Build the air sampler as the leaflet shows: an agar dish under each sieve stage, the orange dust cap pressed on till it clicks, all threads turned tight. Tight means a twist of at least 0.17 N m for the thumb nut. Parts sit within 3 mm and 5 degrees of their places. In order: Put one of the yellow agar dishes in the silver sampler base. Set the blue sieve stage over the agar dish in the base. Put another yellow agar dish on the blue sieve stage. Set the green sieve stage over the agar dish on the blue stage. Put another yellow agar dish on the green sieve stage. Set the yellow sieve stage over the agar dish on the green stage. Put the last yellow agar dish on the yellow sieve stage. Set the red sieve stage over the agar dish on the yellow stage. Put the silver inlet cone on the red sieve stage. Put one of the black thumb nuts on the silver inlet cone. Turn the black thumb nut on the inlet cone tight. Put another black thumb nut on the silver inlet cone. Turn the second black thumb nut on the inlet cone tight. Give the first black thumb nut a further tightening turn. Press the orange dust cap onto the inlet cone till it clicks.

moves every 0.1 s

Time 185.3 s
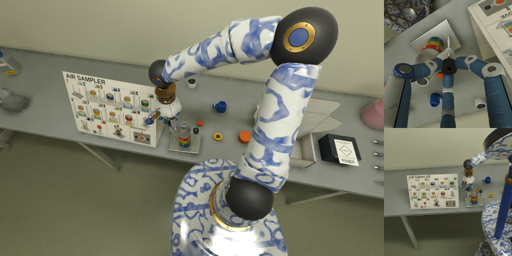C560 R482649342500600500463501593019t500483646i518510646m487508646e547546317 E494560

R500505500
R500505500
R500505500501500500500
R500505500
R500505500
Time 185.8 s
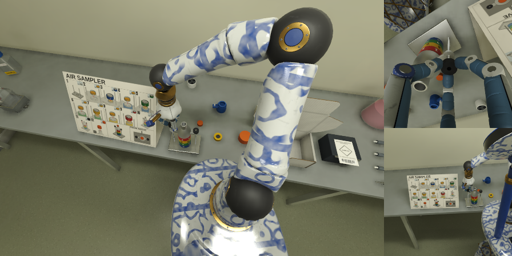C560 R482652342500600500463500593019t500483646i518510646m487508646e547547318 E494560

R500505500
R500505500
R500505500
R500505500
R500505500
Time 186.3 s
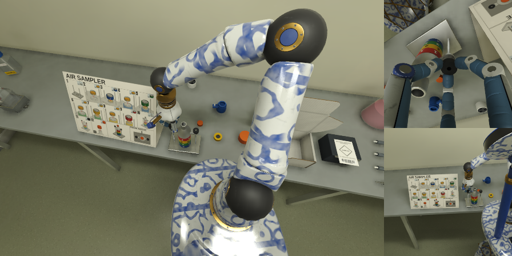C560 R482655342500600500463500593019t500483646i518510646m487508646e546548320 E494560

R500505500
R500505500
R500505500
R500505500t501513494i484490492m513492493
R500504500
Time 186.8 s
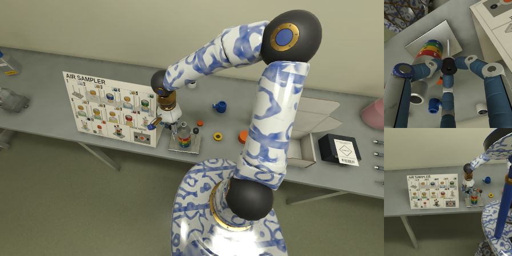C560 R481658342500600500463500593019t500483646i518510646m487508646e545549321 E494560

R500500500
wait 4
Rt501512494i483490491
Rt501509495i487492493m510494495
R500500500500499500500t500503499i495497499m503498499
R500500500500498500500t500499500i501500500m499500500
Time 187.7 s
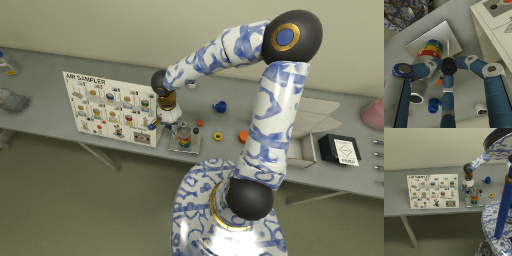C560 R482658342500600500462500593020t500482646i518510646m486508646e545549321 E494560

R500499500500497500500t500499500i501501500m499501500
R500497500500494500500t500498500i502501500m499501500
R499493500500488500500t500498500i502501500m498501500
R498490500500484500500
R498493500500489500500i500500499
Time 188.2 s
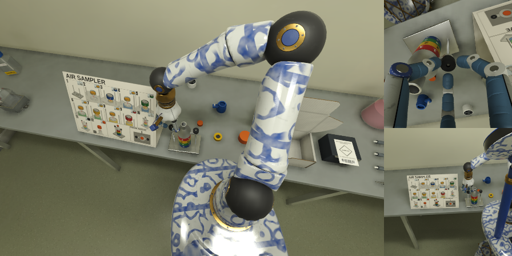C560 R481655342500600500446500584026t500479646i521512646m484509647e547549321 E494560

Rt500499500i499500500m497502500
Rt500498500
hold
R500500500500498500500t500503500i498499500m503498500
R500500500500488500500t500505500i496498500m504497500
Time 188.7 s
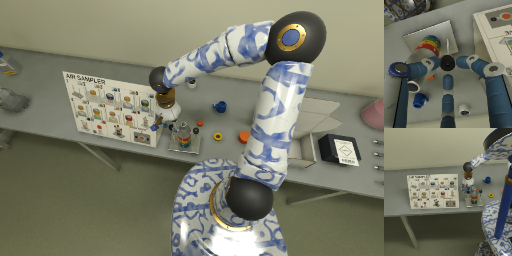C560 R481654342500600500441500581026t500479646i519511646m482510647e548550322 E494560

R501500500500479500500i496498500m504497500
R501500500500478500500t500503500i496498500m503498500
R500500499500481500500i499499499m502499499
R499499499500489500500t500505498i494496497m507496497
Rt500501499i499499499m502499499
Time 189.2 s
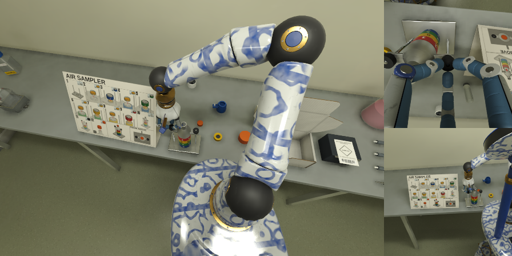C560 R481654342500600500419500559013t500485646i514508645m488506645e550553324 E494560

Rt500505498i494496498m507496497
R500500500500500500500t500508496i490494495m510494494
R500501500500499500500t500510495i487493493m513493492
R501503500500494500500t500496502i504503502m495503502
R501505500500493500500t500493504i507505505m492505505
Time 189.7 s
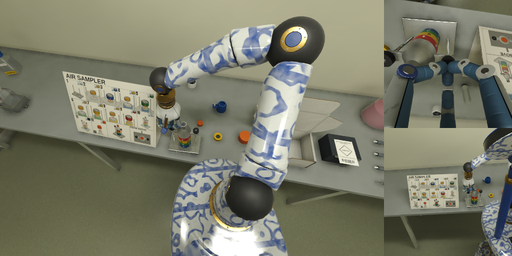C560 R481655342500600500416500555003t500489644i509505643m493504643e551553325 E494560

R500505500499513500500
R500506500499537500500t500494504m495503503
R500507500500551500500t500493504i505503503m494504503
R500507500500557500500t500492504m493504503
R500507500500559500500t500490505i506504504m492505504e487491490
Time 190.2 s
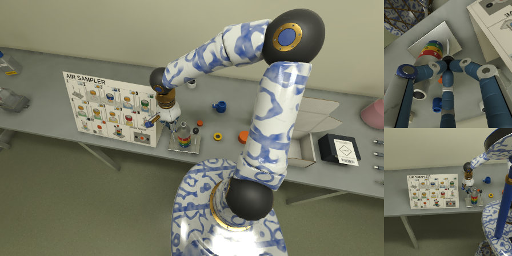C560 R481655342500600500480500598006t500489644i510506644m490505644e545548320 E494560

R500506500500556500500t500489505i507504504m492505504e496499499
R500502500500535500500t500488505i508505504m491505504e501502502
R500499500500510500500t500487505i509506504m491506504
R500499500500479500500t500495501i508506504m491505504
R500500500500454500500t500504499i507505504m500500501
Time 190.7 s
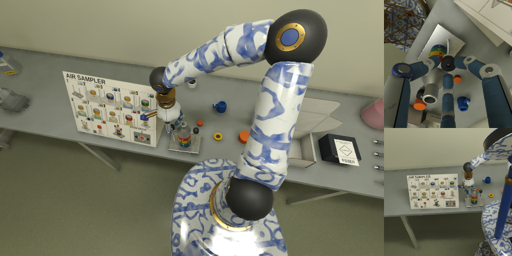C560 R481655342500600500497500600027t500478649i518511648m481511649e546548320 E494560

R500500501500444500500t500506498i499499500m504498499
R500500501500441500500i496497498m505497498
R499502500500441500500
R500504500500449500500i497498498
R500505500500490500500
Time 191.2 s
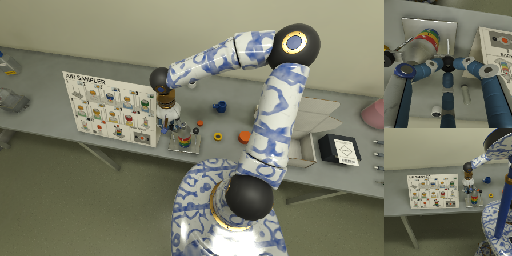C560 R481656342500600500416500555018t500483647i515509647m486508647e554559329 E494560

R500505500500534500500t500501500
R500504499500555500500
R500504500500559500500i498499500
R500504500500560500500
R500503500500557500500t500502499i498498500m501499500
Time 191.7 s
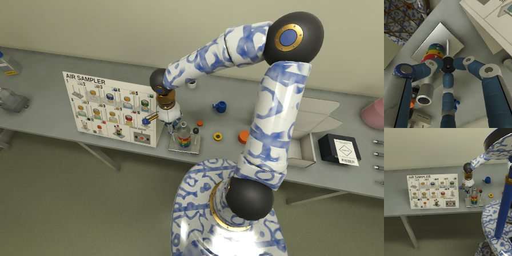C560 R481656342500600500500500600018t500483647i515509647m485509647e547550322 E494560

R500499500500536500500i497498500m501498500
R500496501500511500500
R500497501500480500500i497498499
R500498500500455500500
R500499500500444500500t500500501i500500499m500501500
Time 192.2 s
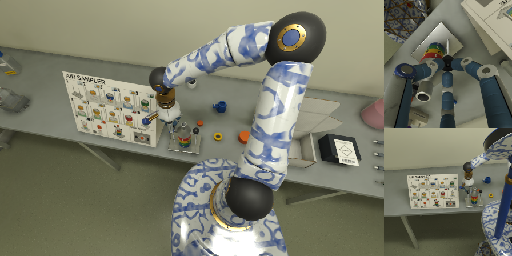C560 R481655342500600500475500597014t500485646i512507646m486507647e548550322 E494560

R500500500500442500500t500499500i501501500m500501500
R500502500500441500500t500499500
R500504500500449500500
R500505500500490500500e502508507
R500506500500534500500i502500501
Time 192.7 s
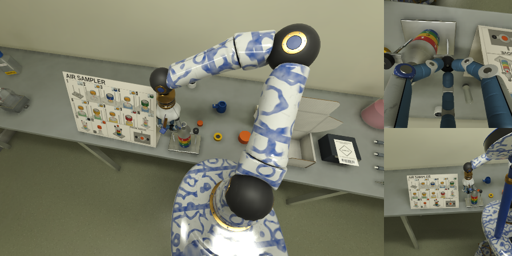C560 R481656342499600500424499565015t500484646i512508645m486508647e554559330 E494560

R501506500500555499500
R501505500499560499500i503501503
R501505500499560500500
R501504500500556500500t500500501i504501503
R501501499500537500500
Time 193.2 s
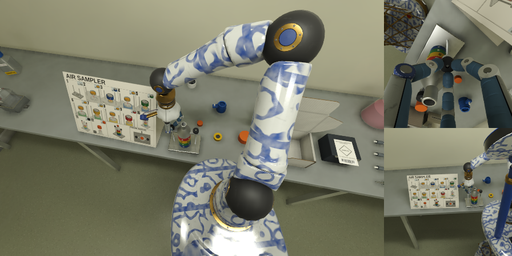C560 R481656342500600500516500599015t500484647i512508645m486508647e546549321 E494560

R500498499500512500500i504501504
R500497500500480499500i504501503
R500498500500454499500
R500500501500444500500i499500499
R501501501500441500500i498499498
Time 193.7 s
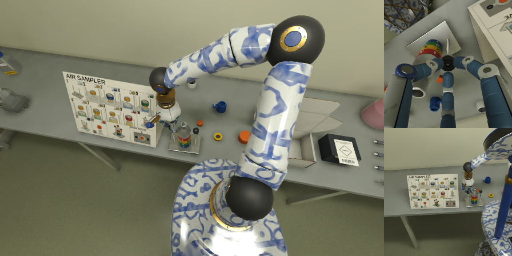C560 R481655342500600500455500589017t500484647i516508648m486508647e550553324 E494560

R500502500500441500500t500500499
R500504500500449500500
R500505500500490500500
R500505499500534500500
R500505499500555499500e487484488
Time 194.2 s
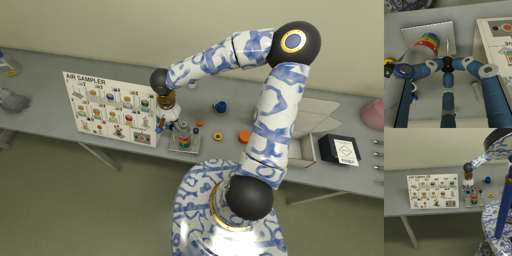C560 R481656342500600500438499579017t500484646i514508646m486509647e552557328 E494560

R500504500499560500500e485484487
R500504500499561500500t500501500i498499499m504497498
R500503500500556500500t500505498i494497497m508495496
R500499500500536500500
R500496500500511500500
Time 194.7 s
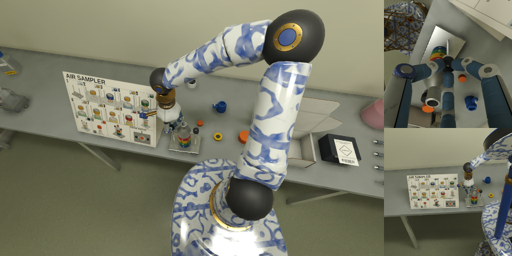C560 R481655342500600500520500598012t500487645i513507645m488508645e546548321 E494560

R500497500500480500500i494497498
R500498500500455500500t500496502i501501501m497501501
R500499500500444500500i502501502
R500500500500442500500
R500502500500441500500t500499501i502501501m498501501
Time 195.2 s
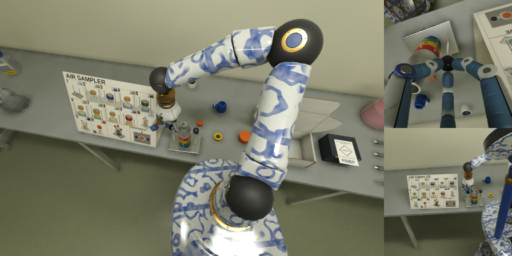C560 R481655342500600500436500577016t500484646i513508647m486508646e552555327 E494560

R500504500500449500500
R500505500500491500500
R501506500500534500500
R501505500500554499500i502500501e487484488
R501505500499560499500i502500502
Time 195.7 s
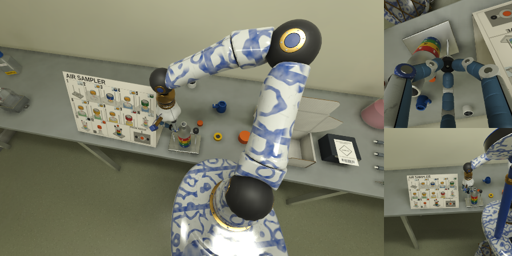C560 R481656342500600500457500590016t500484647i513508645m486509647e551556327 E494560

R501505500500561500500
R501504500500557500500i503500503
R501501500500536500500m501499500
R500497500500511500500
R500497500500480500500t500501499
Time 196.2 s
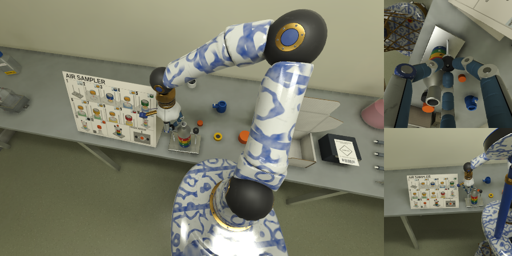C560 R481655342500600500514500599017t500484647i515508648m486508647e546548320 E494560

R500499500500455499500
R501500500500444499500i499500499
R500500500500441500500m499500500
R500502500500442500500t500499501
R500504500500449500500
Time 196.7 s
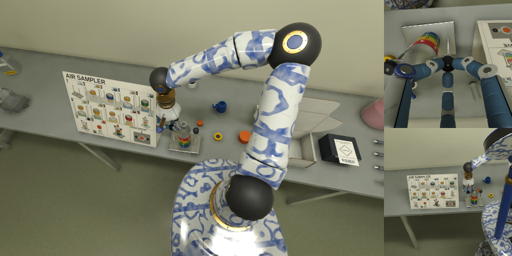C560 R481655342500600500421500562016t500484646i514508647m486508647e554558329 E494560

R500505500500490500500
R501505500500534500500
R500505500500555499500e487483489
R500504500499560500500
R501504500499561500500t500501500
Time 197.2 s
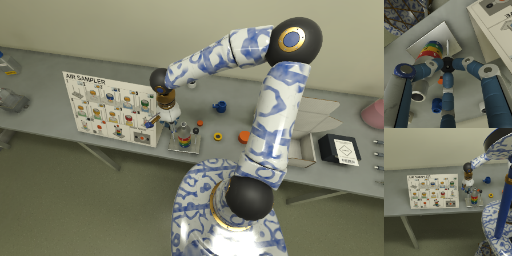C560 R481656342500600500479500598017t500483647i514508646m486508646e550554326 E494560

R500503500500556500500m501500500
R500500500500536500500
R500496500500516500500
Rm500498500
R500498500i499500500m500499500
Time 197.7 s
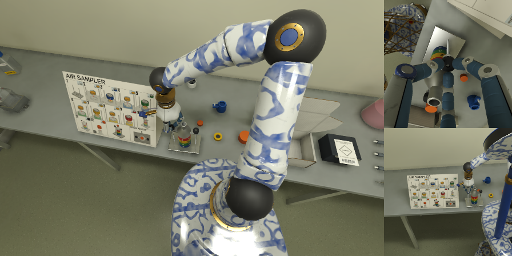C560 R481655342500600500523500597016t500485647i514508647m486508646e546548320 E494560

hold
hold
R500500500500475500500t500499500
R500500500500450500500
R501500501500442500500
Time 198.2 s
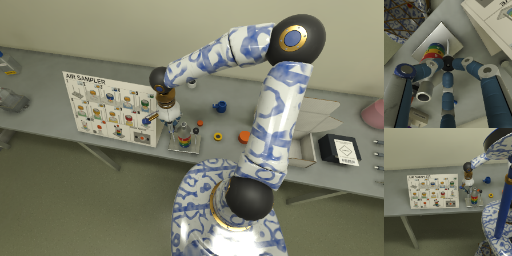C560 R481655342500600500475500597016t500484647i514508647m486508646e549552323 E494560

R501500501500442500500
R500502500500442500500
R500504500500450500500
R500505500500490500500
R500506499500534500500
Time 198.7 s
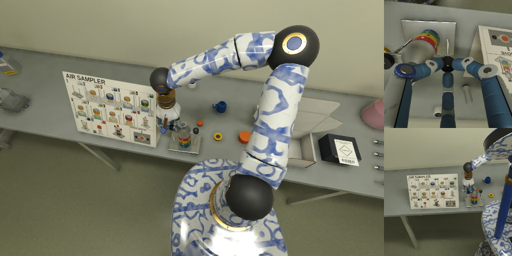C560 R481656342499600500424500565016t500483647i513508646m486508646e555560330 E494560

R501505500500555499500e487483489
R501505500500560499500t500501500i502500501
R501505500500561500500
R501504500500556500500i502501502
R501500500499537500500
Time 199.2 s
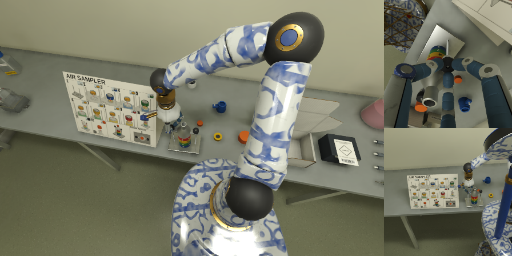C560 R481656342500600500515500599016t500484647i514508646m486509646e547550323 E494560

R500497500499512500500
R500497500500480500500i501501502
R500498500500454500500i500500501
R501499501500444500500i499500500
R500500501501442500500i499500499
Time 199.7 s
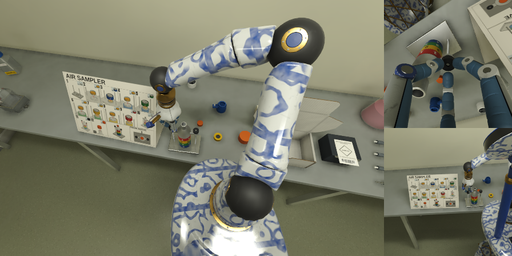C560 R481655342500600500455500589016t500484647i515508648m486508646e551554326 E494560

R500503500501441500500
R500505499500449500500
R500505500500490500500
R500505500500535499500i501499500e492491495
R500505500500555499500
